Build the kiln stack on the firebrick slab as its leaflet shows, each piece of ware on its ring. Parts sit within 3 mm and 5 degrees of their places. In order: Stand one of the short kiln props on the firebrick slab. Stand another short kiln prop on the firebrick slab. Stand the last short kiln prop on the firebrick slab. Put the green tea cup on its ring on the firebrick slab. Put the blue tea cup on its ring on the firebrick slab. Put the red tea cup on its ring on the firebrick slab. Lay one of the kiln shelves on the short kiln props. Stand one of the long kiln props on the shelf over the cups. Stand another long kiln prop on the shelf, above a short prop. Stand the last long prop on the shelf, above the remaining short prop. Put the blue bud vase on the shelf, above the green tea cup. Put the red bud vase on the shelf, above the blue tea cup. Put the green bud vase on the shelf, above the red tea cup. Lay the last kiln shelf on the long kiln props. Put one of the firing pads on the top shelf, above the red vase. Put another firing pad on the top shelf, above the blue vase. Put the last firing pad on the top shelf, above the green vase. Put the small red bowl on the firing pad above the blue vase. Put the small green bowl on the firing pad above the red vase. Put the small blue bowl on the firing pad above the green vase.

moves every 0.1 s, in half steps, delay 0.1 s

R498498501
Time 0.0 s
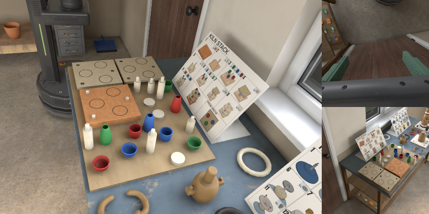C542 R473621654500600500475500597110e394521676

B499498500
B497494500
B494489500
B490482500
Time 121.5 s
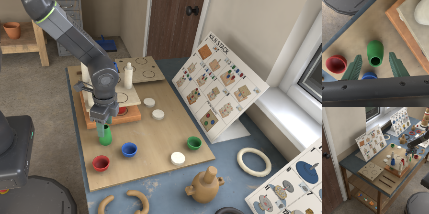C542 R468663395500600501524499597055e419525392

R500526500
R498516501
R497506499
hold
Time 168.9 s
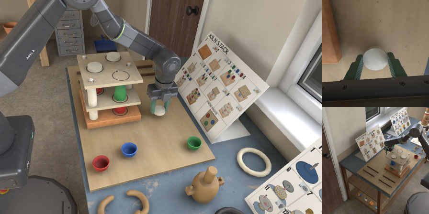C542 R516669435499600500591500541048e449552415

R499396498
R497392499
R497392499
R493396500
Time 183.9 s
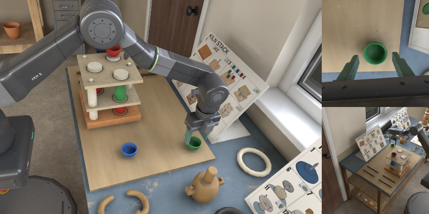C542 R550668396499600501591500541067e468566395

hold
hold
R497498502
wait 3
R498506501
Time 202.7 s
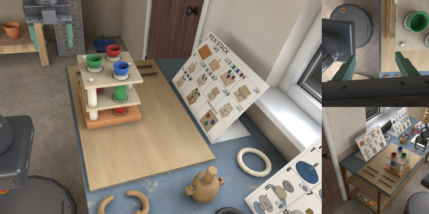C542 R430597411500600501591500541079e360521353

done
